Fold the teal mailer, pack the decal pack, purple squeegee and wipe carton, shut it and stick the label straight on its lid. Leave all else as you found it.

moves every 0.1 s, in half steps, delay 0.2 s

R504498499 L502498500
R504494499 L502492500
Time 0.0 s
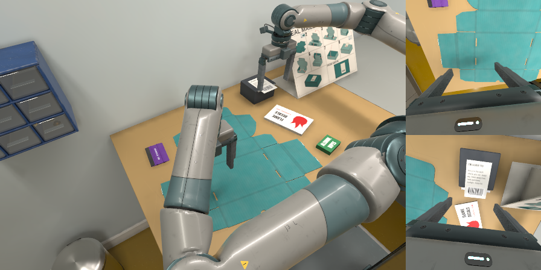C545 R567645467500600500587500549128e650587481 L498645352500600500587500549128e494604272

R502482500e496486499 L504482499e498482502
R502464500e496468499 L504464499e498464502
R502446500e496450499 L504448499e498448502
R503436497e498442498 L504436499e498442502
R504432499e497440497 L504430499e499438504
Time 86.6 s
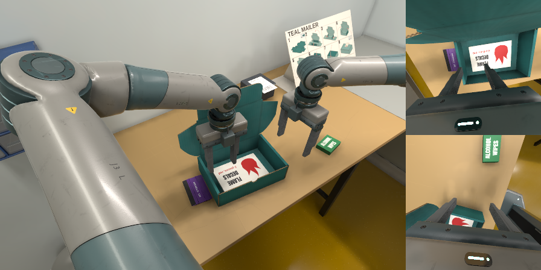C545 R568651387500600500553500415101e653585380 L508647364500600500592500540066e447544315

R578508529500492500500 L485500489500468500511
R609512540500488500500 L483500485500458500500
R613512541500488500497 L483498485500456500506
R613514541500488500500 L481498486500456500500
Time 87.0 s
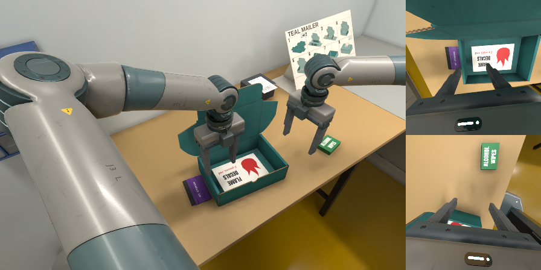C545 R576652390500600500556500417098e658585378 L506648363500600500586500551077e446544314

R611514540500488500497 L479500486500456500506e489492488
R611514540502488500500 L478500484500456500500
R606512539502488500500 L478500484500456500505
R573508525 L480500484500456500500
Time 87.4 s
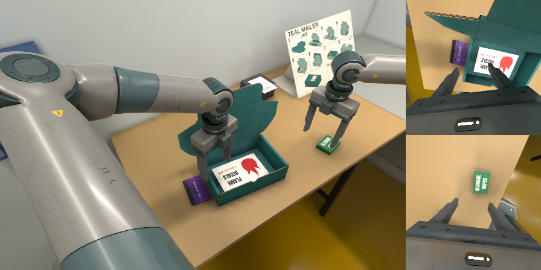C545 R596655397499600500562500422092e675585371 L503648361500600500569500572089e444543312

R535502511 L479500486500456500506
L479500486500456500500
L477500487500456500505
L478500484500456500500e491492488
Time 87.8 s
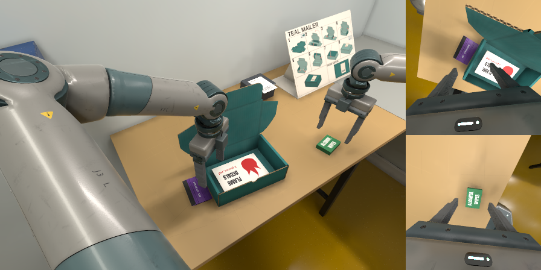C545 R608657402499600500565501424092e685585364 L499648358500600500547500589100e441542309

L480500484500456500506e491492488
L480498484500456500500e494492489
L481498486500456500506
L479500486500456500500e483512487
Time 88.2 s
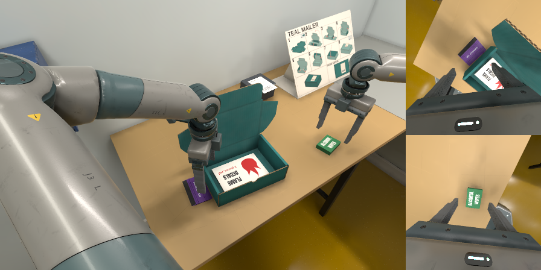C545 R608657402500600500565500424092e685585364 L495648356500600500520500598111e439540307

L479502486500456500505e472528483
L481506486500456500500e477526487
L481514490500456500506
L487528495500456500500
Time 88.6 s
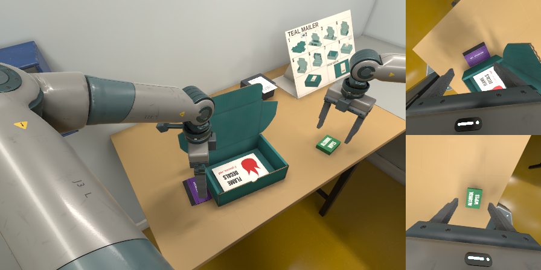C545 R608657402500600500565500424092e685585364 L491649354500600500489500599122e435542303

L491540498500460500500
L496532499500472500500
hold
hold
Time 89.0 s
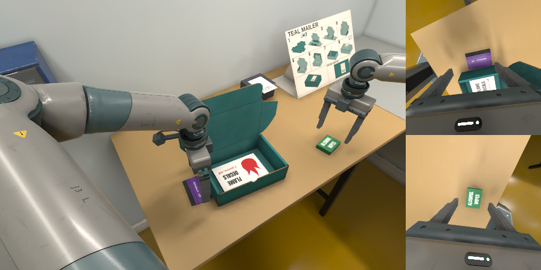C545 R608657402500600500565500424092e685585364 L490654353500600500467500594128e434544303

hold
hold
hold
hold
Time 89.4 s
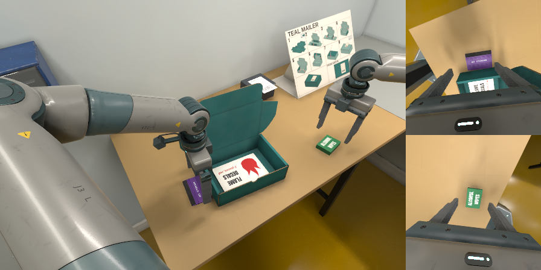C545 R608657402500600500565500424092e685585364 L489655353500600500464500593128e434546304

R497498497
hold
R497498497
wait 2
R500524498500500500497e495504503 L495528507
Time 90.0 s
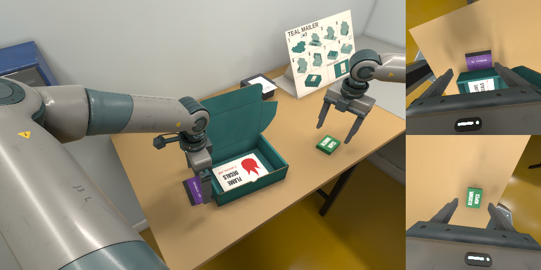C545 R608657402500600500565500424092e685585365 L489655353500600500464500593128e434546304

R502550498500498500500 L491558514e493564516
R502568498500498498497 L489578517e492582518
R500566498 L491578514e498574519
R500550498500500500497 L494564509
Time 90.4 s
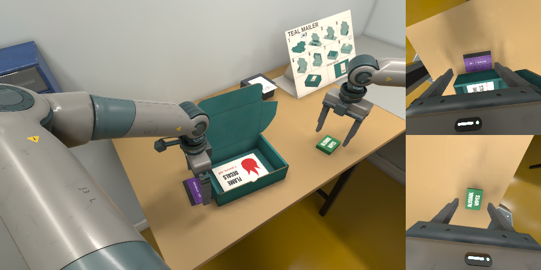C545 R608664402500600500566500425086e684587365 L488663356500600499464501593128e434554306

R502536498 L497546503
R502518498500500502497 L500524498
hold
R498500498502500500497 L500502498
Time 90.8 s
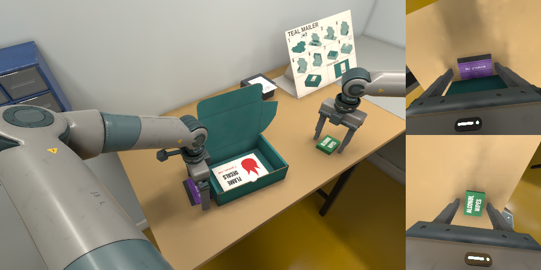C545 R608672402500600500566500425080e684590365 L488673357500600500464500593128e434561308

R498498498
R498498498500500500497 L500500498502500500497
R500496498
R500496498500500500497 L500500498500500500497
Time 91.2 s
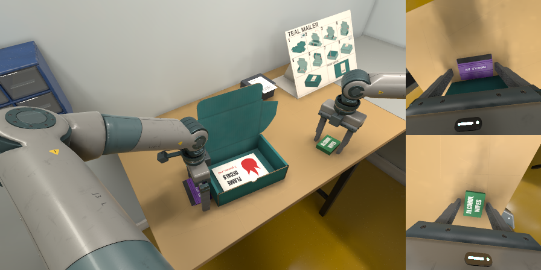C545 R608672402500600500566500425074e684591365 L488673357500600500464500593127e434561308

hold
R500498498500500500497 L500498498500500500497
hold
R500498498500500500497
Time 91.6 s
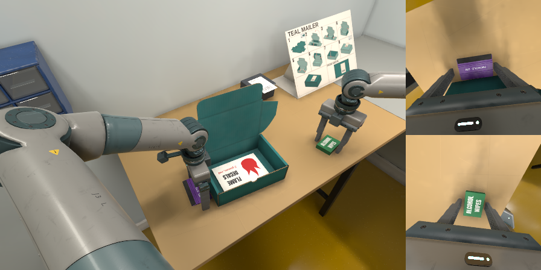C545 R608672402500600500566500425068e684591365 L488673357500600500464500593118e434561308

hold
R499496496500500500497
hold
R500498498500500500497 L500500498500500500497
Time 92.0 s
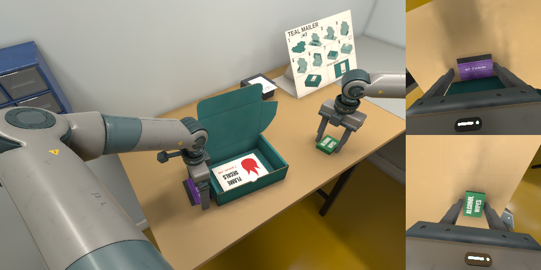C545 R608672402500600500566500425062e684591365 L488673357500600500464500593118e434561308

R500498498
R500498498502500500497 L500500498500500500497
hold
R500498498500500500497 L500498498500500500497
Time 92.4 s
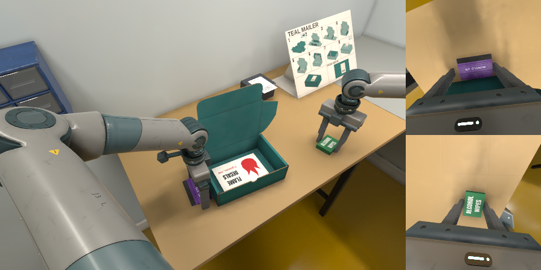C545 R608672402500600500566500425056e684591365 L488673357500600500464500593112e434561308

hold
R500498498500500500497 L500498498500500500497
hold
L499500496500500500497
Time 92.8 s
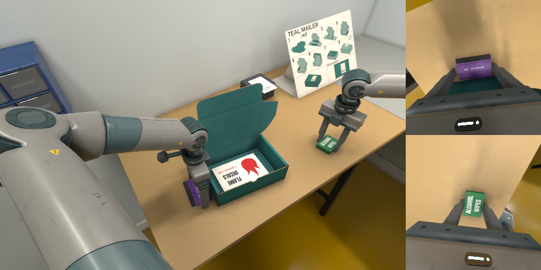C545 R608672402500600500566500425054e684591365 L488673357500600500464500593106e434561308

hold
L499498496500500500497
hold
L500498498500500500497
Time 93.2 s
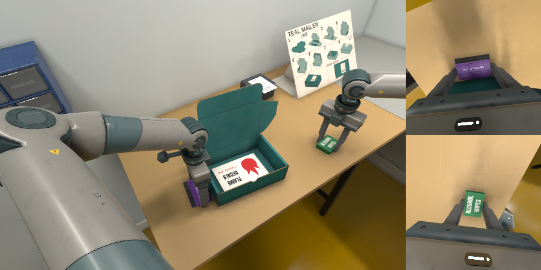C545 R608672402500600500566500425054e684590365 L488673357500600500464500593102e434561308

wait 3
R500468498 L497470495
R497438497 L494442489
R493422495500498500500 L493420487
R484428491500492500500 L493418485e491448475
